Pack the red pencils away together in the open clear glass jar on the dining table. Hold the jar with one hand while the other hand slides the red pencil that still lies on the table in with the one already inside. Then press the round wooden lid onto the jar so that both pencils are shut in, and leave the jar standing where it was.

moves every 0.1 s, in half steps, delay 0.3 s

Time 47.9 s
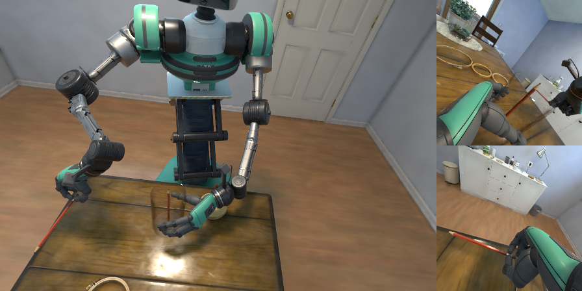C542 R411651346491597479403497526000t517536606i519553608m506544567r490542559l479540554e393606421 L478654344405527514516505599096t516511623i521400625m504401625r487402621l473404607e548627440

R519458492509464513500 L500496502498500502500e502500500
R520460494510464515500t500503499i500497499m500501500r499500500 Lt501491502r500504501
R520460494510462515500m500500501r500500501 L500498500500500500500
R520460494510462515500l500500501 L498498498502500498500
R519460492509464513500 L496500496505500493500
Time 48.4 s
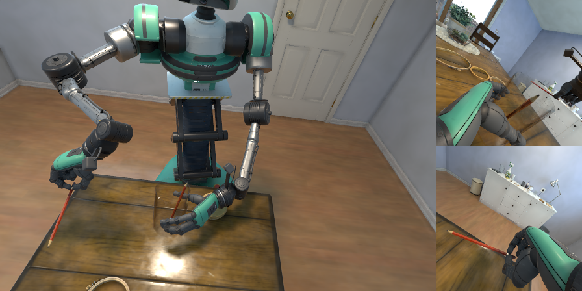C542 R415638345486598484401485495000t518536606i519553608m506544566r490541559l479540554e390592417 L479653345403522513516511598096t515511623i521400625m504400625r487402621l473404607e549628442

R519460492509464513500 L493502495507500491500
R519460492510464515500 L493502495509500489500
R522460494510462515500 L493502495509500489500e511484485
R522460494509462513500 L493502495509500489500
R522460494507462513500 L495502494507500491500
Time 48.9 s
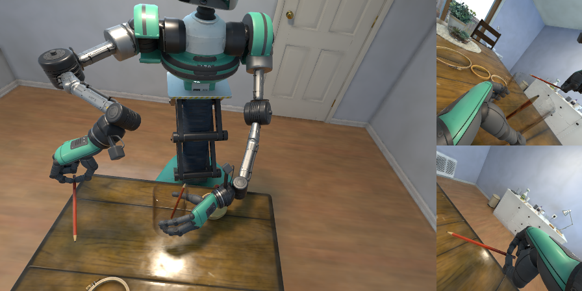C542 R419628343478597486411475463000t517536607i519553609m506544567r490541560l478540555e389588417 L478654345404526514516507598094t516510623i521402625m504401625r487403622l473404607e550627441

R520462494507464513500
R520462494510464515500
R522464494510464515500
R521464492509462513500
R522466494509464513500e494478503
